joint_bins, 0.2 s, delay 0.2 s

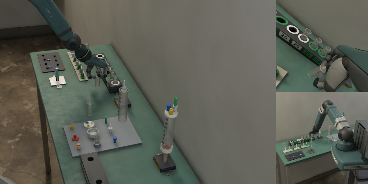R joints 72 59 91 -6 0, 265 -598 45, 0 1 -100, 30 -95 -1, 8, tips 17 30 106, 18 62 108, 7 44 71. Torso joints 771. Base. Camera -1209 -820 980, 83 2 -56, 6 -100 6

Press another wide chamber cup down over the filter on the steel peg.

124 103 156 125 128 0 128 128 128 128 127 128 128 128 127 128 128 128 128
